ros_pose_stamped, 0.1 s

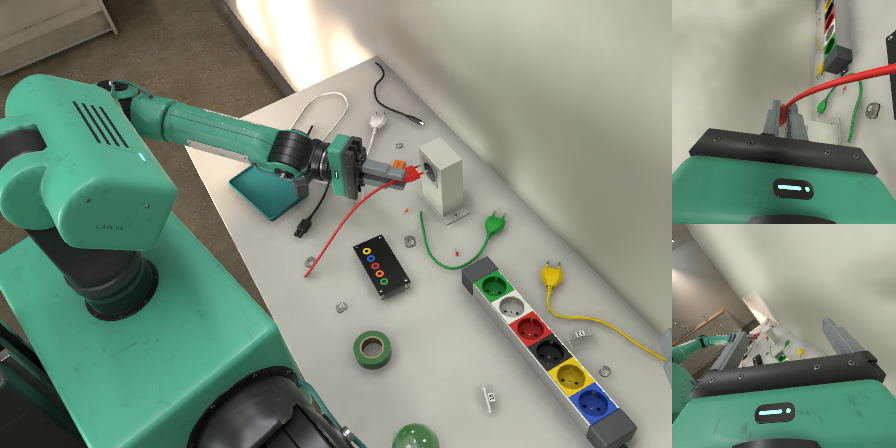R 452 -451 360, 65 76 -7, 71 -64 -30, 110. L 517 102 145, 44 -89 -5, -9 1 -100, 12. Camera 62 -488 944, 30 57 -76, 76 -63 -17
right_pose: {position: {x: 0.4524, y: -0.4505, z: 0.3603}, orientation: {x: -0.703, y: -0.203, z: -0.569, w: 0.376}}
right_gripper: {position: 0.1100}
left_pose: {position: {x: 0.5174, y: 0.1024, z: 0.1452}, orientation: {x: -0.191, y: 0.697, z: -0.678, w: 0.133}}
left_gripper: {position: 0.0121}

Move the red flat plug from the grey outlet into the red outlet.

right_pose: {position: {x: 0.4525, y: -0.4505, z: 0.3601}, orientation: {x: -0.703, y: -0.203, z: -0.569, w: 0.376}}
left_pose: {position: {x: 0.5065, y: 0.0874, z: 0.1664}, orientation: {x: -0.237, y: 0.711, z: -0.658, w: 0.073}}
left_gripper: {position: 0.0000}
